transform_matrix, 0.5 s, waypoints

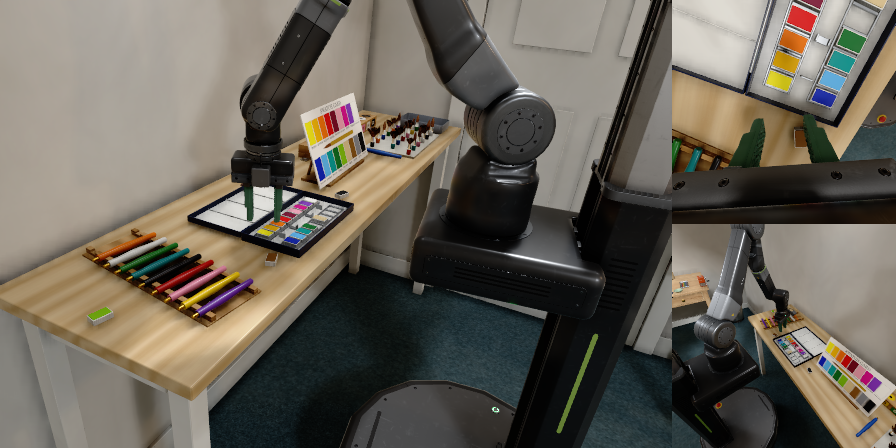R 466 73 75, 1 -3 -100, -95 -31 0, 41. Base. Camera 98 857 497, 24 -86 -45, -95 -31 7
matrix: 0.308 -0.952 0.008 0.466 -0.951 -0.308 -0.035 0.073 0.035 0.003 -0.999 0.075; gripper: 0.041
base: 0.000 0.000 0.000

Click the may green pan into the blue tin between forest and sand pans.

matrix: 0.731 -0.683 0.011 0.543 -0.683 -0.731 -0.014 0.251 0.017 0.003 -1.000 0.075
